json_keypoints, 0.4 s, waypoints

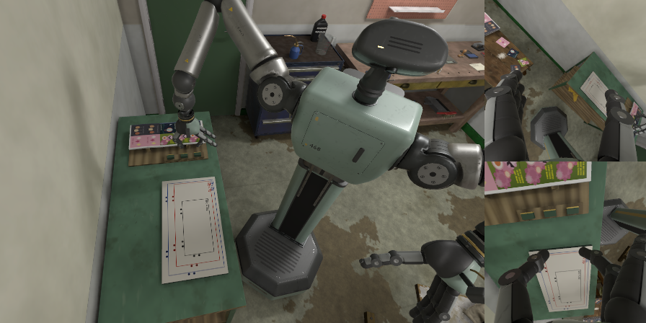R 189 -516 1003, -2 3 -100, -67 74 4, 47, tips 0 -35 145, 23 102 130, 0 30 146, -23 102 130. L 447 227 1311, 57 -37 -73, -14 -92 36, 126, tips 0 76 145, 23 -74 147, 0 -74 147, -23 -74 147. Base. Camera 739 -5 1848, -56 -27 -78, -53 84 10
{"right": {"points": [190.5, -519.8, 1123.1, 211.1, -540.8, 1001.9, 166.1, -490.9, 1004.3], "thumb": [0.0, -35.4, 145.1], "index": [23.0, 102.2, 129.6], "middle": [0.0, 29.5, 146.4], "ring": [-23.0, 102.2, 129.6]}, "left": {"points": [378.8, 271.7, 1399.4, 436.7, 159.7, 1337.4, 457.8, 294.6, 1285.5], "thumb": [0.0, 75.7, 144.9], "index": [23.0, -74.1, 146.5], "middle": [0.0, -74.1, 146.5], "ring": [-23.0, -74.1, 146.5]}, "base": [0.0, 0.0, 0.000]}

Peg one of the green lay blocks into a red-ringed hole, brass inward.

{"right": {"points": [187.3, -521.2, 1119.9, 209.1, -543.9, 999.5, 163.2, -496.0, 1000.4], "thumb": [0.0, -33.3, 145.1], "index": [23.0, 102.8, 129.0], "middle": [0.0, 30.6, 146.5], "ring": [-23.0, 102.8, 128.9]}, "left": {"points": [379.0, 271.8, 1399.1, 437.1, 159.9, 1337.3, 458.0, 294.8, 1285.3]}, "base": [0.0, -0.1, 0.000]}
